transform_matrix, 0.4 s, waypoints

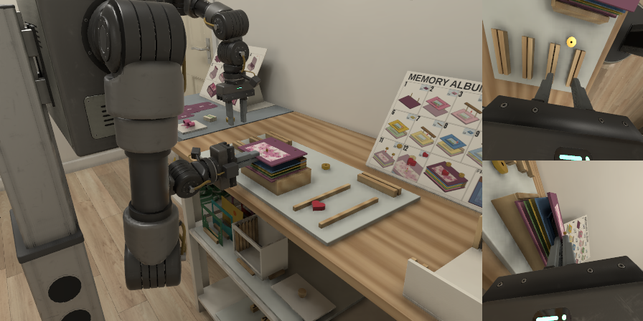R 402 -33 100, 100 0 0, 0 0 100, 3. L 480 172 133, 0 0 -100, -100 1 0, 36. Base. Camera -115 -812 512, 47 78 -41, 84 -54 -5
right matrix: 0.002 -0.004 1.000 0.402 1.000 0.001 -0.002 -0.033 -0.001 1.000 0.004 0.100; gripper: 0.003
left matrix: -0.006 -1.000 -0.001 0.480 -1.000 0.006 -0.003 0.172 0.003 0.001 -1.000 0.133; gripper: 0.036
base: 0.000 0.000 0.000

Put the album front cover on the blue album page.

right matrix: -0.002 -0.003 1.000 0.402 1.000 -0.001 0.002 -0.033 0.001 1.000 0.003 0.105; gripper: 0.000
left matrix: -0.002 -1.000 0.002 0.480 -1.000 0.002 -0.006 0.172 0.006 -0.002 -1.000 0.134
base: 0.000 0.000 0.001
